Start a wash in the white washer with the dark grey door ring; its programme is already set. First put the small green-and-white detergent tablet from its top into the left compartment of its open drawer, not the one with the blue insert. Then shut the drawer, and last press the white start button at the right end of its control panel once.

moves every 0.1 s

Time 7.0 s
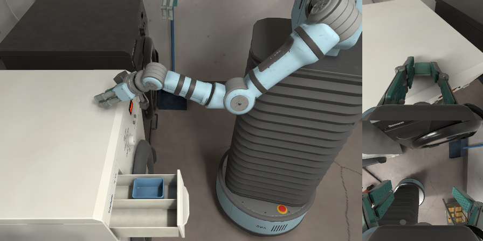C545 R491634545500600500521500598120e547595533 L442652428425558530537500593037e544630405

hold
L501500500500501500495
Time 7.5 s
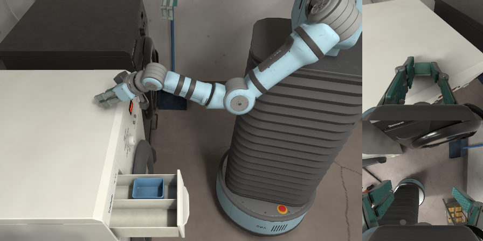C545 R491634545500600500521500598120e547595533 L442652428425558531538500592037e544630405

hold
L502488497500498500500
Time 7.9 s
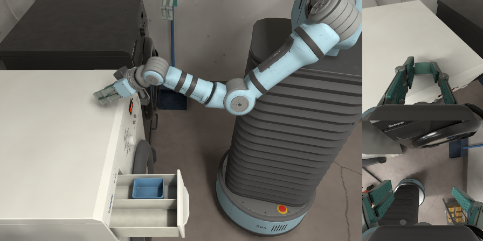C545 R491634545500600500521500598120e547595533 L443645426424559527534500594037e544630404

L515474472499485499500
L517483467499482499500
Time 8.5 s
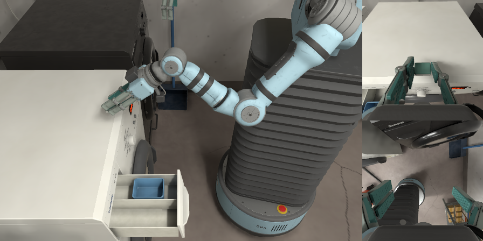C545 R491634545500600500521500598120e547595533 L454639406421561496496500600037e551633397

L516504466499479497500
L516505467500480496500
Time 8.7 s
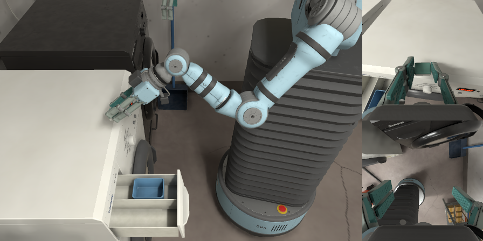C545 R491634545500600500521500598120e547595533 L458640399424563485481501598037e552634396

L516506467501480495500
L515508469501480495500
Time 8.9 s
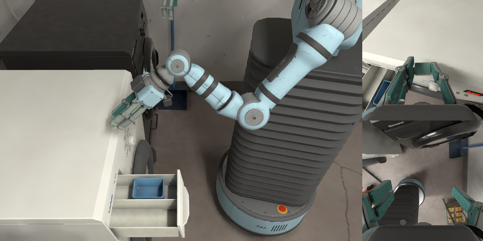C545 R491634545500600500521500598120e547595533 L461641393429566476468500595037e553634394

L514509469501480495500
L513510469502481495500
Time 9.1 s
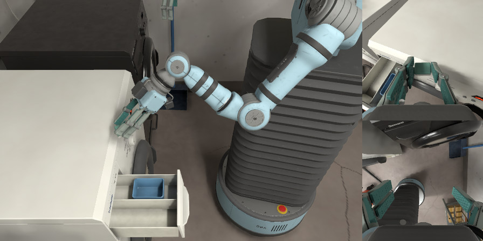C545 R491634545500600500521500598120e547595533 L464644386435568467456500590037e553633393

L513511470503481494500
L513512470504481494500
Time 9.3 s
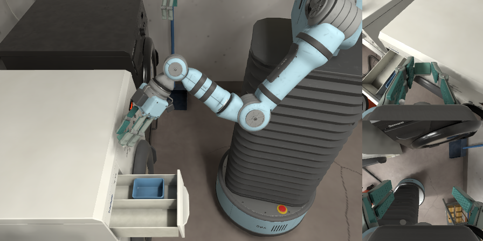C545 R491634545500600500521500598120e547595533 L467646380442572461444500583037e552632392

L513512471504481494500
L513513471504481494500
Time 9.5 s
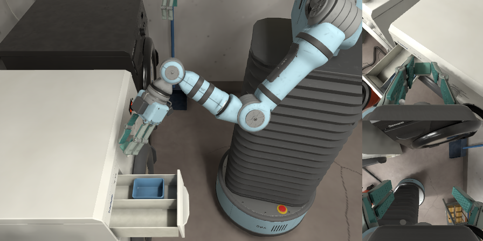C545 R491634545500600500521500598120e547595533 L469649374451575456434500575037e551631390

L513514471505481495500
L513514473505482495500
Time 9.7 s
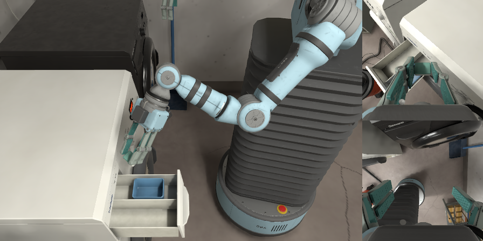C545 R491634545500600500521500598120e547595533 L472652368459579454424499565037e551629388

L514515473506482495500
L514516473506482495500
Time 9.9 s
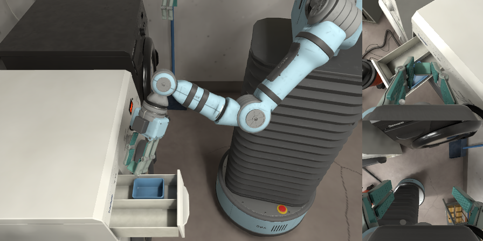C545 R491634545500600500521500598120e547595533 L475655362469582453416500555037e550628386

L514515474506482496500
L514516475506482497500
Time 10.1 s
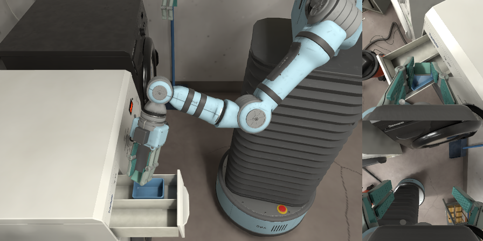C545 R491634545500600500521500598120e547595533 L478659357477585453410500543037e549626383

L515517475507482497500
L515517475507483497500
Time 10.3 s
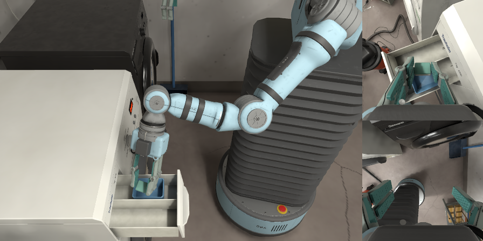C545 R491634545500600500521500598120e547595533 L481663352485588455405500531037e549624381

L515516476507483498500
L512514480505486499500
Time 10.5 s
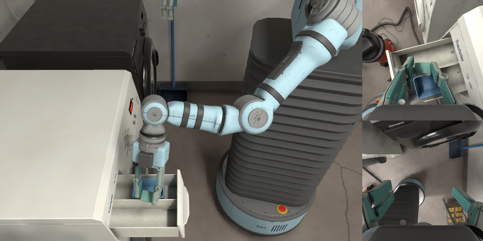C545 R491634545500600500521500598120e547595533 L484666347491590458402500520037e548622379

L509510485504489499500
L505505493
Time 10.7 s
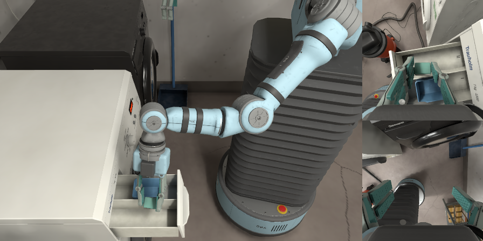C545 R491634545500600500521500598120e547595533 L485668344495592460401500513037e548620378

L502501498
hold
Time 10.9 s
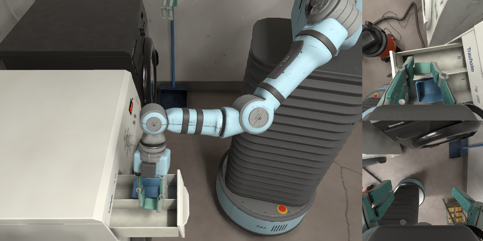C545 R491634545500600500521500598120e547595533 L486668344495591460401500513037e548620377

L500499500500500500500
hold
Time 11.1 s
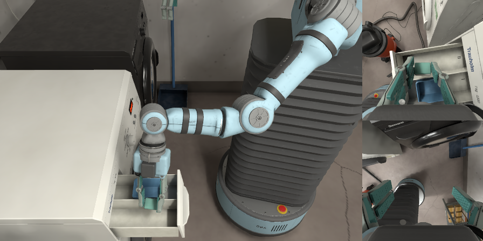C545 R491634545500600500521500598120e547595533 L486668344495591460401500513037e548620377

hold
L503510500
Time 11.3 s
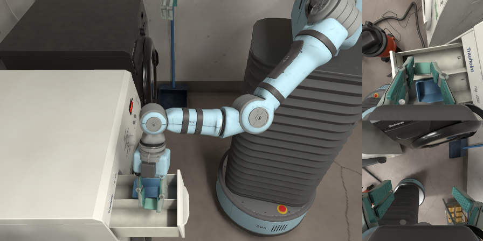C545 R491634545500600500521500598120e547595533 L486668344495591460401500513037e548620377

L505520499499501500500
L505527497
